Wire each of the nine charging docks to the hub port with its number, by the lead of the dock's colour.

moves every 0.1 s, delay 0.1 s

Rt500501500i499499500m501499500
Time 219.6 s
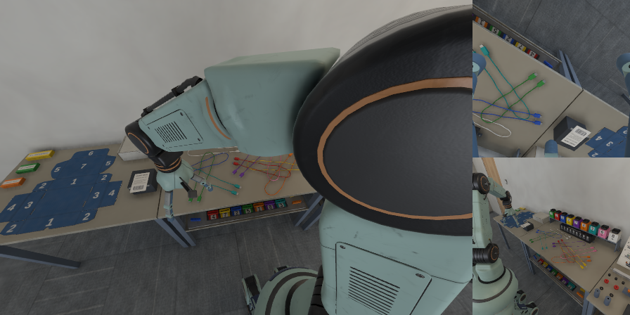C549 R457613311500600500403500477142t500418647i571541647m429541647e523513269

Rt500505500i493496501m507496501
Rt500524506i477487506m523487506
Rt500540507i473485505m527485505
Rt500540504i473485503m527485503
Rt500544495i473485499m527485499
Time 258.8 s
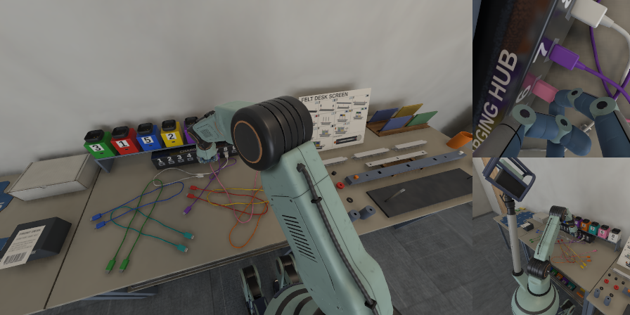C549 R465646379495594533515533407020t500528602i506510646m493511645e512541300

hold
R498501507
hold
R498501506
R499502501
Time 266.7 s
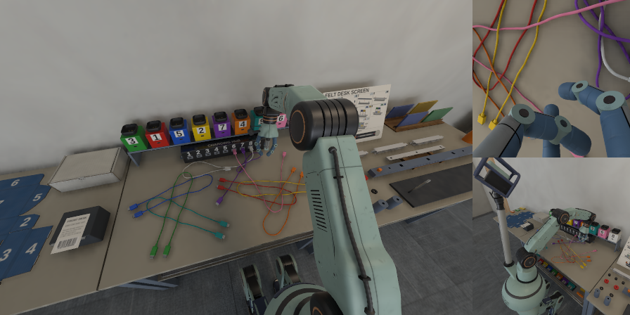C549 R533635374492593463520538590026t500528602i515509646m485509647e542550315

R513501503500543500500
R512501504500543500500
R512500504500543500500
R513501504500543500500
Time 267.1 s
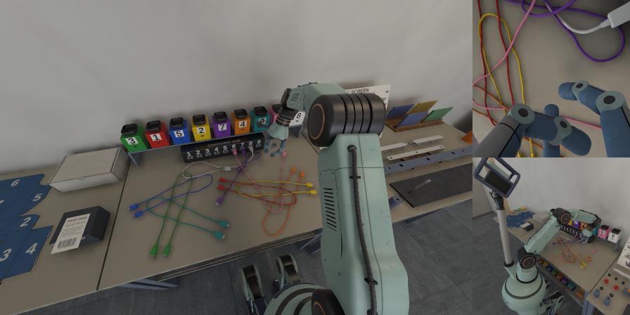C549 R538636377471592475570539559026t500528602i515509646m485509647e550546313

R513501503501543500500
R513501503501544501500
R513501503500544501500
R513501504500543500500
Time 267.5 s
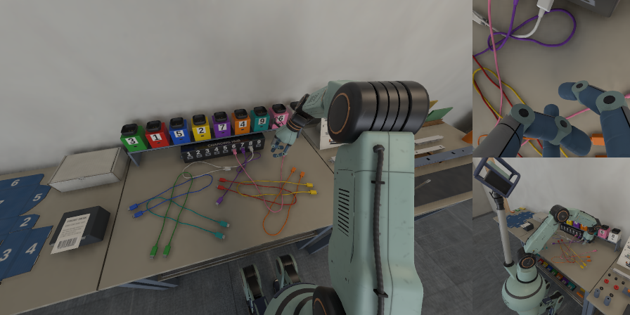C549 R543636379461592498592539504026t500528602i515509646m485509647e555537306

R513502504500543500500
R514502504500544500500
R515502504501543500500
R515503504501543499500
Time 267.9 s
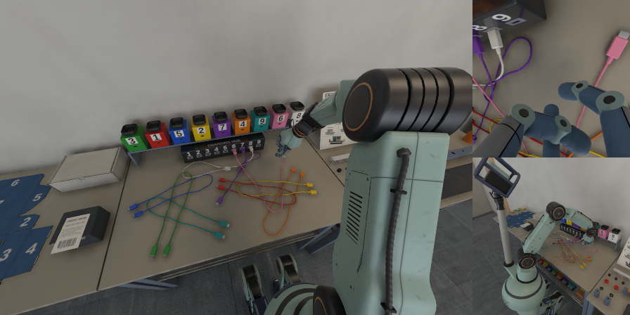C549 R550637381467592523575540447026t500528602i515509646m485509647e555530299

R515504504500543499500
R515505505500542500500
R515507506501540500500
R515508506501538500500
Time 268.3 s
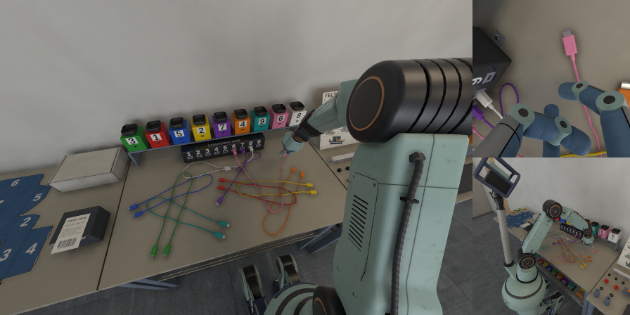C549 R557639384487592538529540413026t500528602i515509646m485509647e553526295

R514514505501529500500
R511522504500518500500
R508519502500509500500
hold
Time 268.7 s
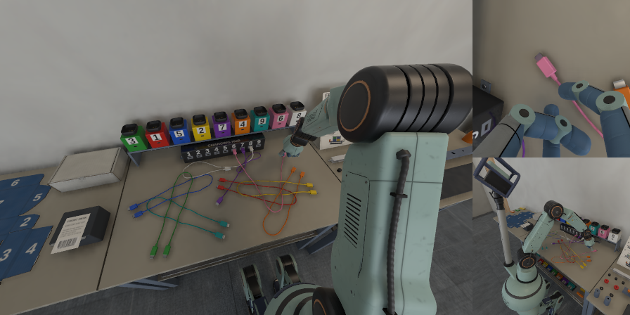C549 R563646386501591541495541409026t500528602i515509646m485509647e552529297

R501501499500501499500
R500500500
hold
hold
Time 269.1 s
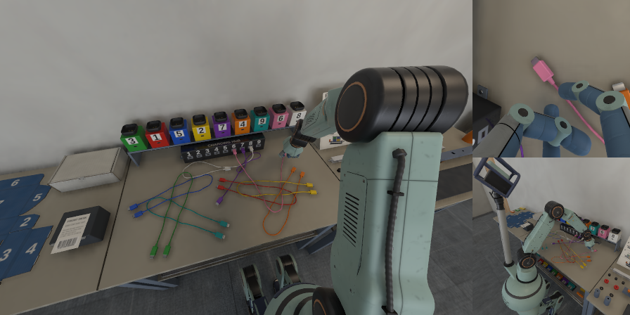C549 R564647386503591541494541409026t500528602i515509646m485509647e552529299

R498506506
R497515515500499500500
R497519516
R499516509500499501500
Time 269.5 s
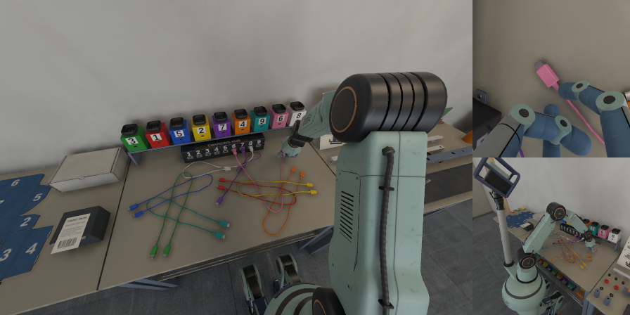C549 R563651390503591541495541409026t500528602i515509646m485509647e552532302

R501511503
R501508501
R500505501
hold
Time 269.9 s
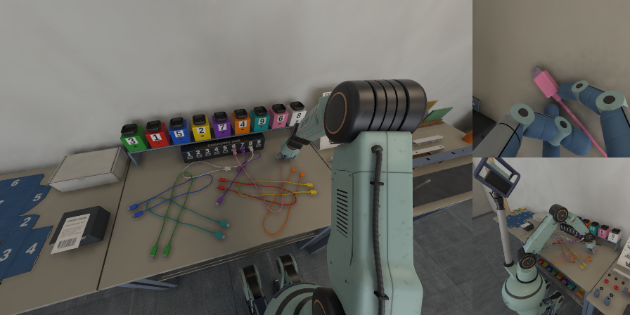C549 R563655391501591541495541409026t500528602i515508646m485508646e553536306

Ri499501501
Rm499501501
Ri496500502m502499502
Ri481491491m518490492
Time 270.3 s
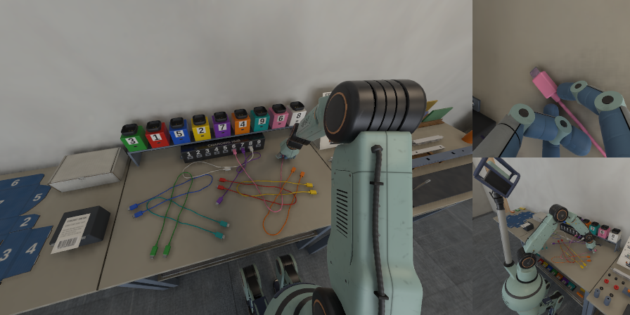C549 R563655391501591541495541409025t500528602i514507646m485508646e553537306

Ri481491490
Ri485492491m514493492
Ri488497493m510499495
Ri488499494m510501496
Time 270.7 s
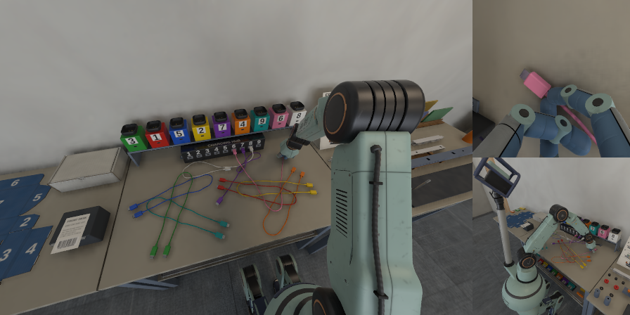C549 R563656391501591541495541409011t500528602i506501643m493500644e553537306

hold
Ri489498494
hold
hold
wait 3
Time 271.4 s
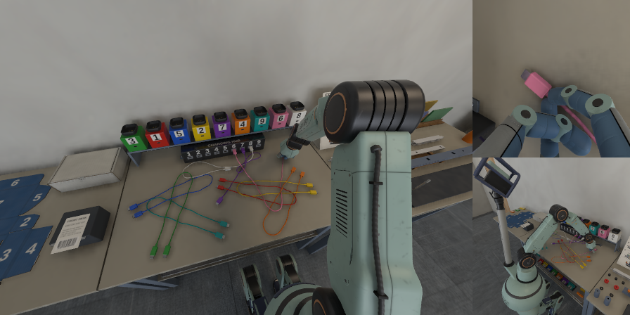C549 R563656391501591541495541409011t500528602i505502644m493501644e553537306

hold
hold
hold
hold
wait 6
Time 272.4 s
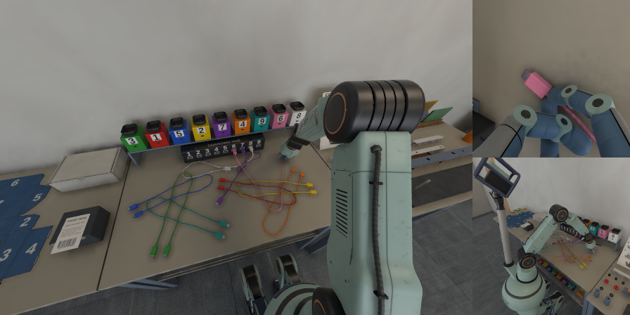C549 R563656391501591541495541409011t500528602i505502644m493501644e553537306

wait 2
R500486500500499500500
R500471501499497499500
R501457502498491499500
R502452503497486499500
